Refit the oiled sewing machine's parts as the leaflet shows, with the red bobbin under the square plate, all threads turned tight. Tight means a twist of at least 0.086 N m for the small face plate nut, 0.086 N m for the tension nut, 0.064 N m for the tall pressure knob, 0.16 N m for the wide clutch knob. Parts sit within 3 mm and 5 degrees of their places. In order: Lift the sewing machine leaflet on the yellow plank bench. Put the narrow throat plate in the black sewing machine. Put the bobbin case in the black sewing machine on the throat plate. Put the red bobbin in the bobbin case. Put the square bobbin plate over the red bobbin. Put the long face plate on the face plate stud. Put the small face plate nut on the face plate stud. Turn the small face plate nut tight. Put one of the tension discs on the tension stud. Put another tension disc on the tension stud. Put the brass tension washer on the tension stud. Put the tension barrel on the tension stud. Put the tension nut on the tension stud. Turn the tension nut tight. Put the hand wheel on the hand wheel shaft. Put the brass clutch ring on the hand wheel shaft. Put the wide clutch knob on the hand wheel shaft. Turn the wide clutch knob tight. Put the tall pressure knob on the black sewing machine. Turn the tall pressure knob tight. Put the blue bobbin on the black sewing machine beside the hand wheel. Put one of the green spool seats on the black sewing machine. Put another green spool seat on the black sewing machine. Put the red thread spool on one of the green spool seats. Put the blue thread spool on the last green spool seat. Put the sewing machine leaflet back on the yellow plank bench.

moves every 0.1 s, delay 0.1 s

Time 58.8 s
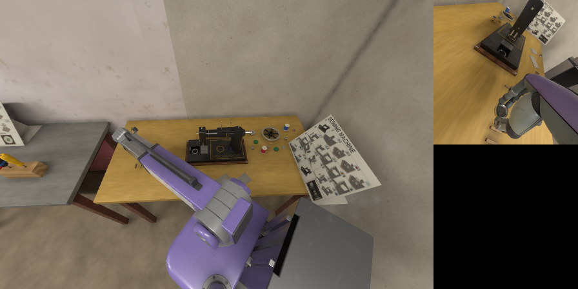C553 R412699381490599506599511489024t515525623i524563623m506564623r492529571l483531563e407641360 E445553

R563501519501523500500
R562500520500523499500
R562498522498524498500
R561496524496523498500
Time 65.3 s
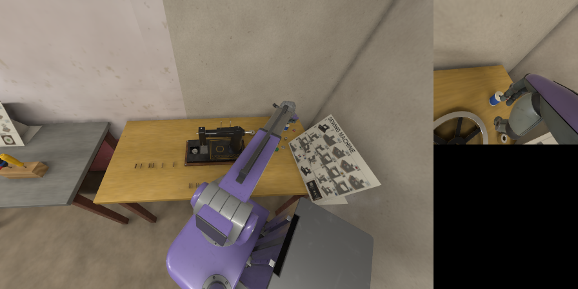C553 R621692443497600501581501558031t515524622i524570623m506570623r492531578l482532570e588638402 E445553

R553526511501492496500
R540527508501494497500
R524525504
R509519500
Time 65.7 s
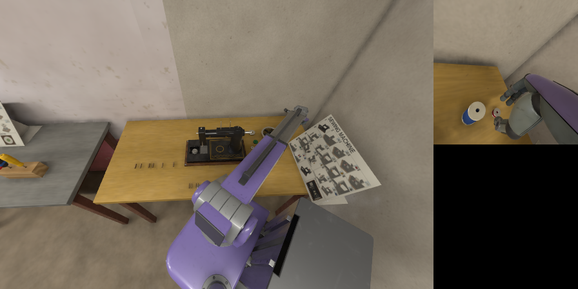C553 R642702448501600502574498567031t515524622i524570623m506570623r492531578l482532570e608648407 E445553

R503510499
R500502499
hold
hold
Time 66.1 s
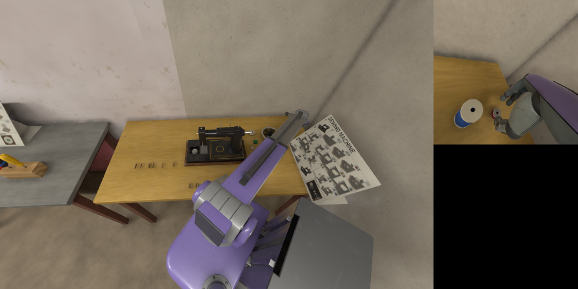C553 R645707448502600502574497568031t515524622i524570623m506570623r492531578l482532570e610652407 E445553

hold
hold
R498499500
R497499500
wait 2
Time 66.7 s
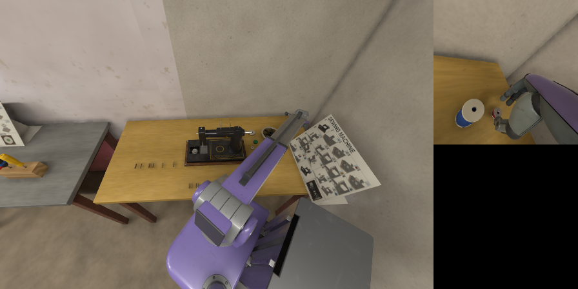C553 R645707448502600502574497568031t515524622i524570623m506570623r492531578l482532570e610652407 E445553

hold
R500504499500499499500
R500510499
R500512499
R499510499
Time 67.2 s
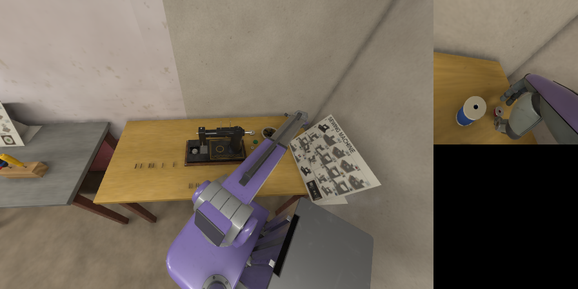C553 R645710448503600502573497568031t515524622i524570623m506570623r492531578l482532570e610654406 E445553

R499505499
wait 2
Rt500504500i500497500m500497500
Rt500505500i500496500m500495500
Rt500505500i500496500m500495500
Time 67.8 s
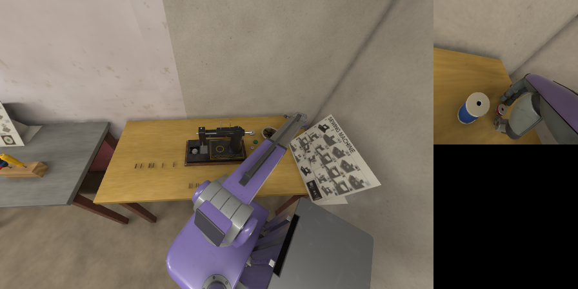C553 R645712448503600502573496568030t515525622i524570623m506570623r492531578l482532570e610657406 E445553

Rt500505500i500496500m500495500
Rt500505500i500496500m500495500
Rt500505500i500496500m500495500
Rt500505500i500495499m500495500
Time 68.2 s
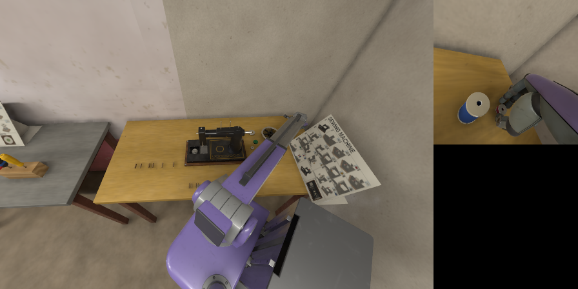C553 R645712448503600502573496568018t515531622i524564623m506563623r492531578l482532570e610657406 E445553

Rt500500499i500495499m500497500
Rt500504498i499499500m500499499
Rt501509497i499498500m500497498r500499497l501500498
R499499500t501511497m500496498r500499496l502499496
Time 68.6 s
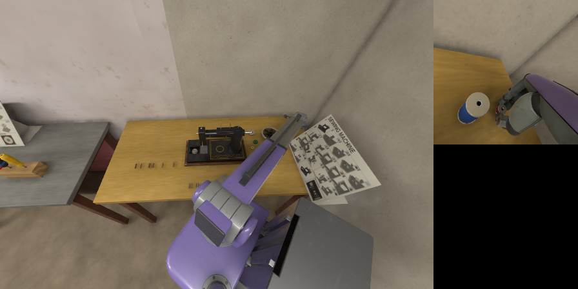C553 R645712448503600502573496568014t515531622i524561623m506560623r492531578l482532570e610657406 E445553

Ri499495499r500499496
R499498500r500499496l502499496
R499496500m500495498r500499496l501499496
R499493500r500499496l501499496
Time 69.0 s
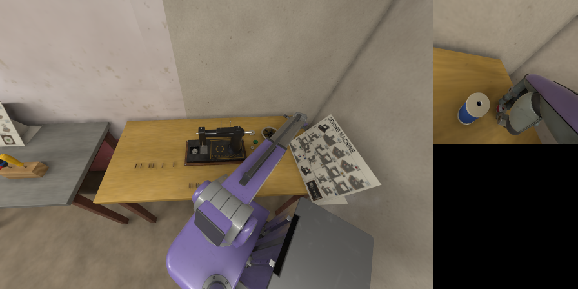C553 R645712448503600502573496568012t516534622i524562623m506560623r492530574l483531566e610657406 E445553

R499490499r500499496l501499496
R499488499r500499496l501500497
R499487499r500499496
R499488500t500509497r500499496l500501498
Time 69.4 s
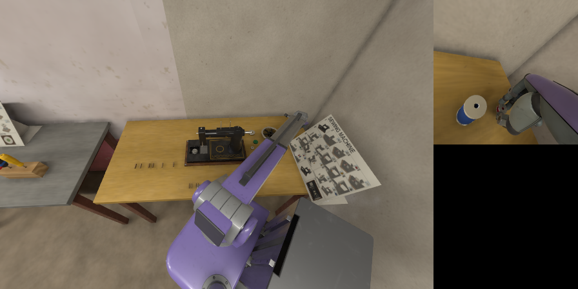C553 R645709448503600502573496568012t516533622i524561623m506560623r492529570l484530560e610654406 E445553

R499490500
R499492500r500500497l500501498
hold
hold
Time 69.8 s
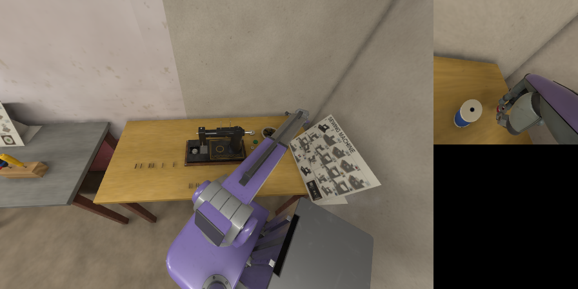C553 R645706448503600502573496568012t515533622i524561623m506560623r492528566l483531558e610651406 E445553

Rr499501498
hold
R499497500
R499487500
R500474501501500499500
R505458507503500497500
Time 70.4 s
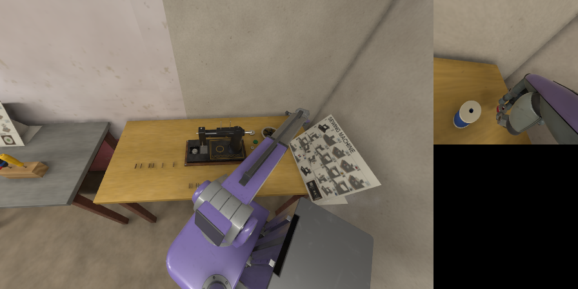C553 R645704448503600502573496568012t515533622i524561623m506560623r492529565l483531557e610650406 E445553

R510450513505500496500
R511453514506500495500
R509465511505500496500
R505481506
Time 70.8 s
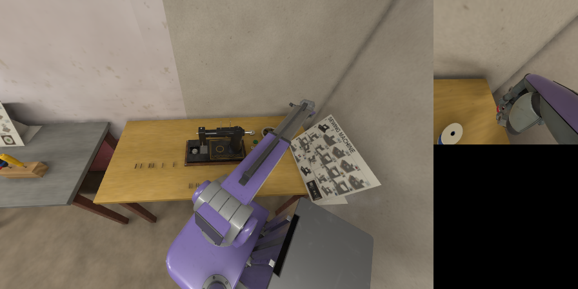C553 R648687453507599508573489568012t515533622i524561623m506560623r492529565l483531557e611637408 E445553

R502491503502500499500
R499498500
hold
hold
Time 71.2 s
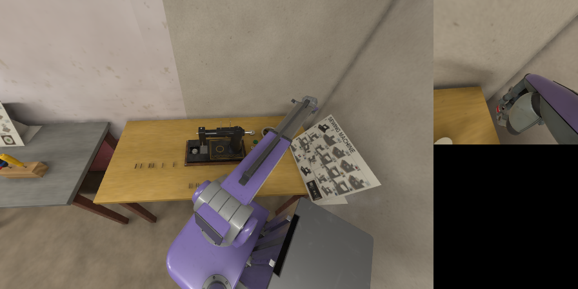C553 R650682454509599511572486567012t515533622i524561623m506560623r492529565l483531557e612634408 E445553

hold
hold
B501505500
B503515500
B506527500
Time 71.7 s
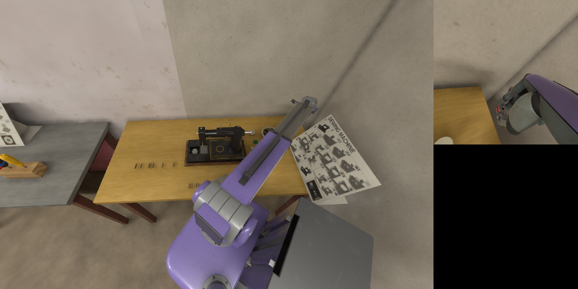C553 R650683454509599511572486567012t515533622i524561623m506560623r492529565l483531557e611634408 E445553

B509538500
B511546500
Rt502508497r500500498 B512554500
B513560500
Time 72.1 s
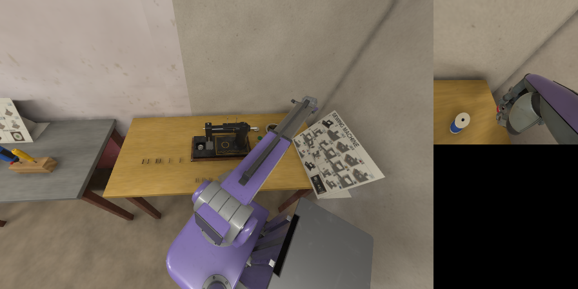C553 R645682455509599511573486567012t515533622i524561623m506560623r492529565l483531557e606633409 E445553

B514565500
B515567500
B515567500
B515565501
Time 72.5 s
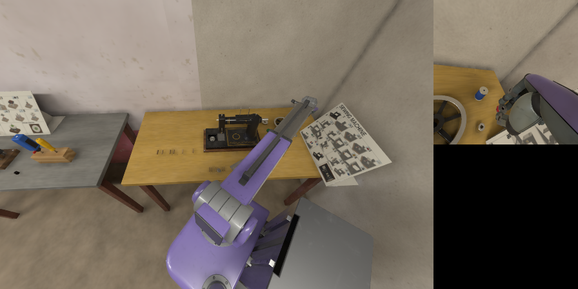C553 R645684450509599511572486567012t516533622i524561623m506559622r492529564l483531556e606636403 E445553

B514561501
B512555500
B511548500
Rt500508498 B509540500
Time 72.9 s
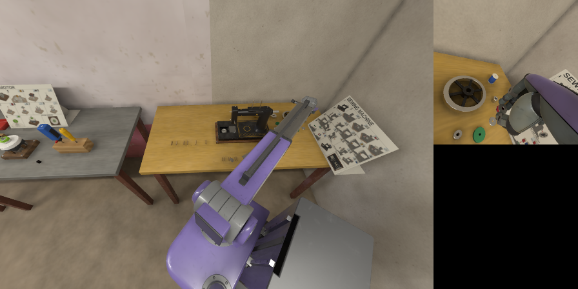C553 R647685449510599511572486567012t516533622i524561623m506559622r492529564l483531556e609637403 E445553

B507530500
B504520500
hold
hold
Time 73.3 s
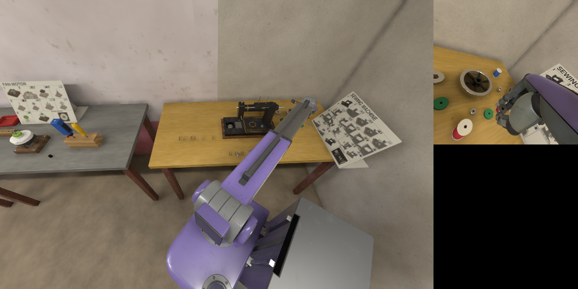C553 R650685450510599511573485567012t516533622i524561623m506559622r492529564l483531556e612637404 E445553

hold
hold
hold
R490493505499501501500
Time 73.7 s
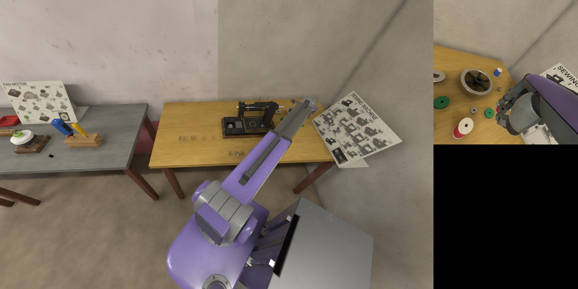C553 R650685450509599511573486567012t515533622i524561623m506559622r492529564l483531556e612637404 E445553

R481488512499502501500
R467481520498504502500
R457476525497506503500
R449473529496507504500
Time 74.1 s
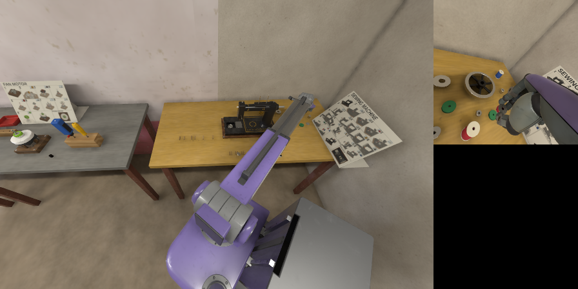C553 R644682455508599509575488565012t515533622i524561623m506559622r492529564l483531556e607633409 E445553

R445474529496508503500
R442476528496508502500
R439479525496508502500
R436483521496509501500
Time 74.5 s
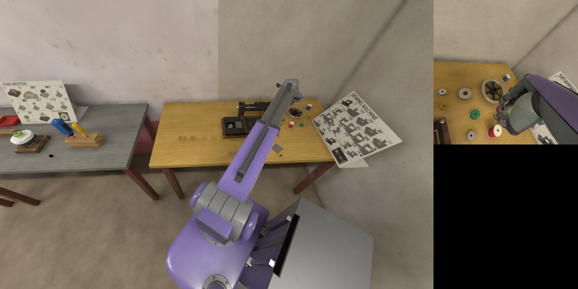C553 R623672466505600503582494558012t515533622i524561623m506559622r492529564l483531556e588622423 E445553

R435487518496510500500
R434492514496510498500
R432495512496510497500
R431499508496510496500
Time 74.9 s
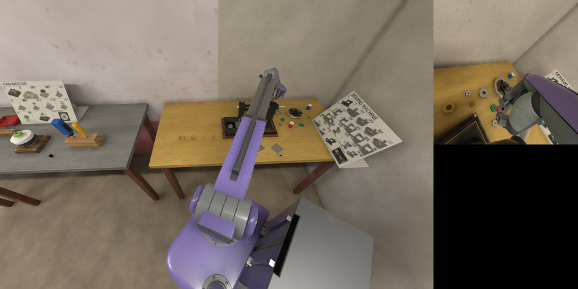C553 R598667473505600498588497547012t515533622i524561623m506559622r492529564l483531556e564617434 E445553

R431502506496511496500
R432505504497511496500
R432507503498511495500
R432510501499512495500
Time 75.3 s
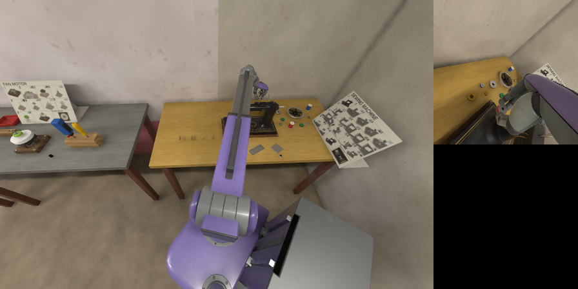C553 R572667476510599492594493533012t515533622i524561623m506559622r492529564l483531556e537619442 E445553

R432513499499513496500
R432515497499513496500
R433517494500513496500
R436520491500514496500
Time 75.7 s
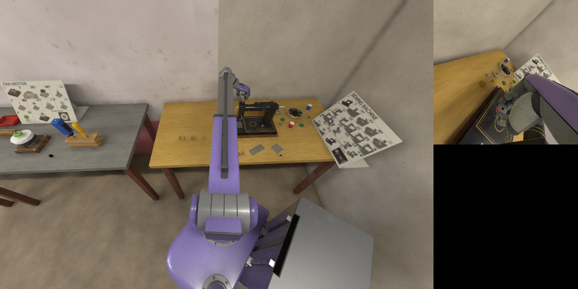C553 R545672476515598489598487517012t515533622i524561623m506559622r492529564l483531556e510625448 E445553

R438522486501517497500
R444526479503521498500
R454530471505526499500
R483531463507531502500t499509497i500497499m500497499
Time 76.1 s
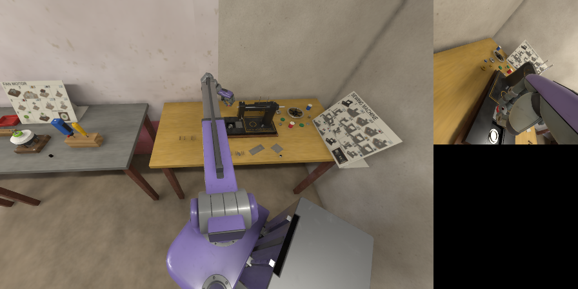C553 R521681471518598488598482494012t515533622i524561623m506559622r492529564l483531556e487634450 E445553

R512532458508534505500
R532529459509531507500
R536528465508526507500
R526525478505517505500t502508497m500495498
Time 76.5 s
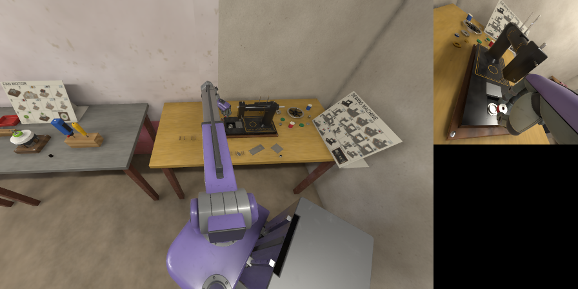C553 R520693456510599493587488453012t514533622i524561622m506560623r492529564l483531556e492643445 E445553

R513523489502508503500
R504515496
hold
hold
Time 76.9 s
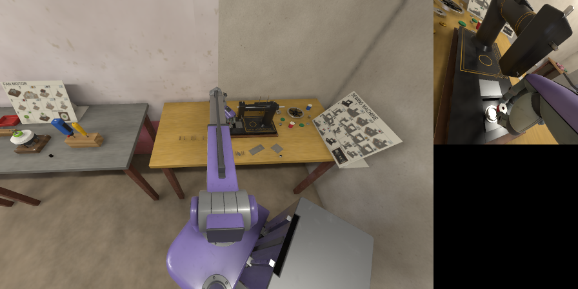C553 R527703450504600497579495439012t515534621i525562622m507560623r492529564l483531556e501649441 E445553

R500499500
hold
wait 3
R501499499
hold
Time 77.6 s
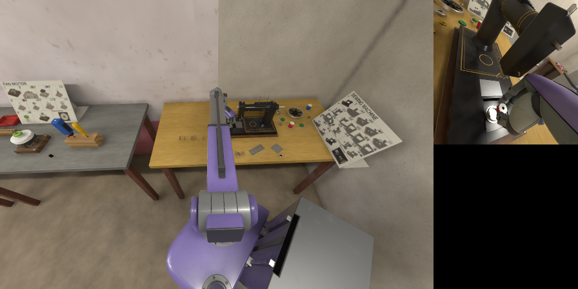C553 R527703451504600497579495440012t515534621i525562622m507560623r492529564l483531556e501649441 E445553

hold
hold
R499506499498501502500t501507498i499496499m499495498
R499513500496501503500
R500516500495500502500
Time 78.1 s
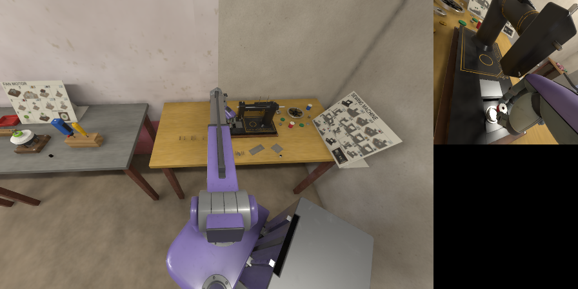C553 R527703450503600496579495439012t515534621i524562622m506560623r492529564l483531556e502650442 E445553

R500514500496500501500
hold
R500502500
R500500499
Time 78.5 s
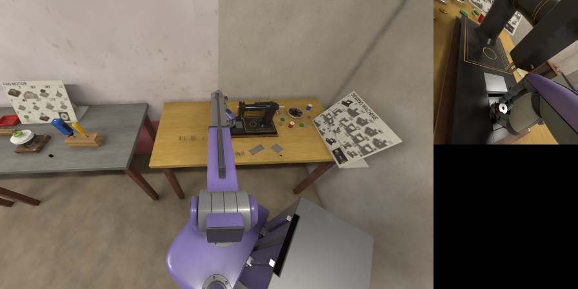C553 R527709450501600491579493439012t515534621i524561622m506559623r492529564l483531556e503655444 E445553

hold
hold
Rt500504499i499498500m500498499r500500499
Rt499500500i500499500m500501500r500500501
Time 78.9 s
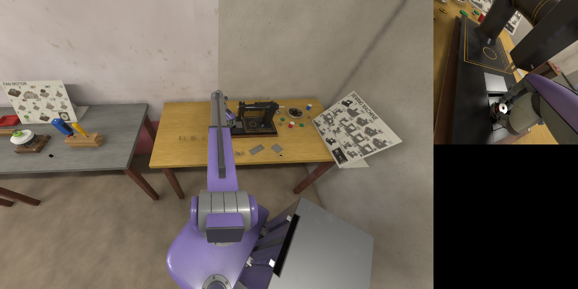C553 R527709450501600491579493439012t515534621i524562622m506559623r492529564l483531556e503655444 E445553

Rt500499500i500501500r499500500
Rt500499500r500500499
Rt500499500i500501500m500501500r500500499
R499498500t500498500i500501500
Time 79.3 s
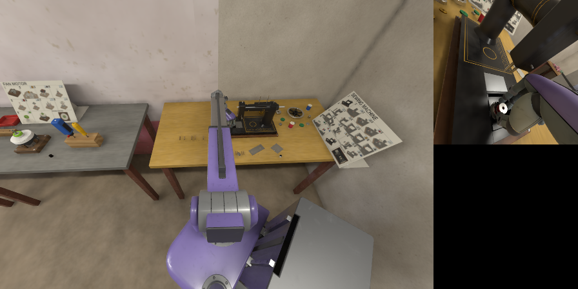C553 R527709450501600491579493439014t515533621i524563623m506561623r492528565l483531557e503655444 E445553

Rt500494500i500505500m500505500r500500501l500500501
Rt500493500i500506500m500508500r500500504l500500502
R500499499t500495500m500506500r499502509l499500509
Ri499502500l500499508
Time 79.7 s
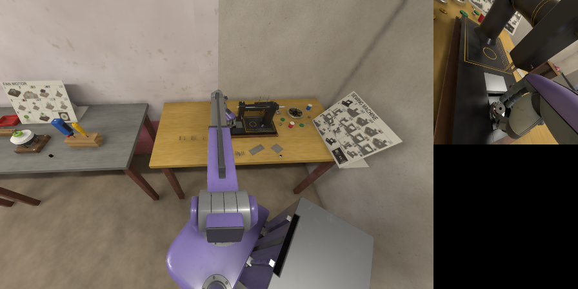C553 R527709451501600491579493439026t515527621i525568623m506567623r492528568l483531558e503655444 E445553

Ri499500500m501502500r499502507l500501509
R500499500r500501503l500501506
R499499502m501503500r500501503l500502504
R498499503l500501502
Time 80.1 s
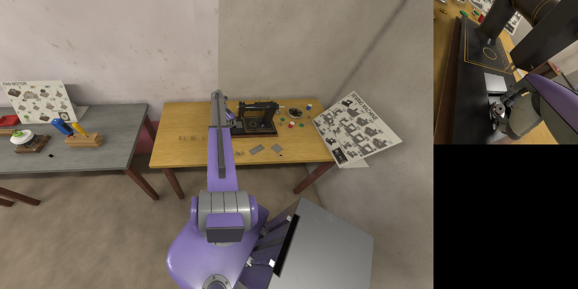C553 R527709451501600491579493439028t515526621i524569623m506569623r491531577l482531568e503655445 E445553

R498499503m500500501l500501502
R499499503m500499500
R500499502
R500499502t500500501
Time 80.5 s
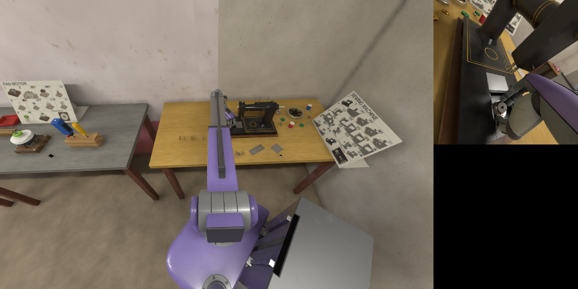C553 R526709452501600491579493439028t514526621i524569623m507569623r491532578l482532570e502655446 E445553

Rt501500501l500500501
hold
hold
R500499496t503498501
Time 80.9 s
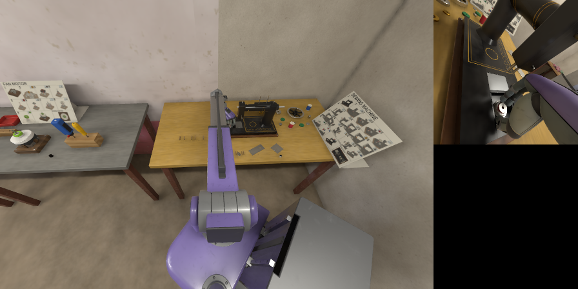C553 R526708453501600491579493439027t513527622i524569623m507569623r491532578l482532570e502655447 E445553

R501499493
hold
Rt500500499
Rt499501499
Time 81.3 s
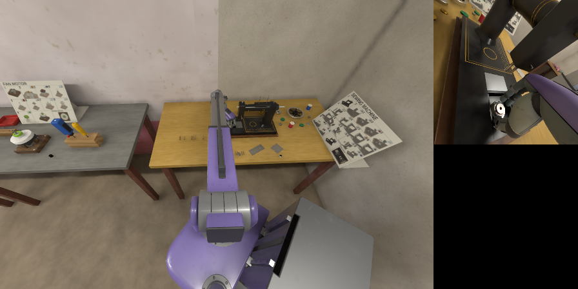C553 R527708451501600491579493439028t516526622i524569623m507569623r491532578l482532570e502655445 E445553

hold
Rt499500500
R500495498
R501489498
R502482493502500499500
R502479487506501497500
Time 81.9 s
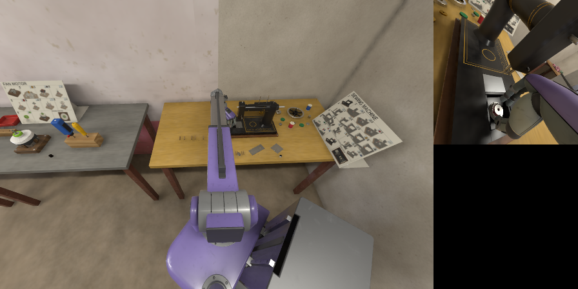C553 R527706451501600491579493439028t515526622i524569623m507569623r491532578l482532570e503653445 E445553

R502480481509501496500
R502486480509501495500
R503492485507501496500
R502496492
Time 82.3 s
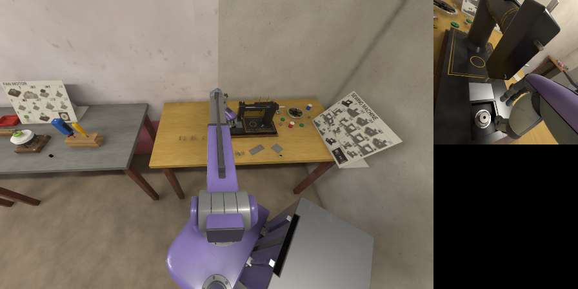C553 R528700445507600502578496438028t515526622i524569623m507569623r491532578l482532570e502647435 E445553

hold
hold
hold
Rt500499500i500502500
Rt500492502i499511501m499492497
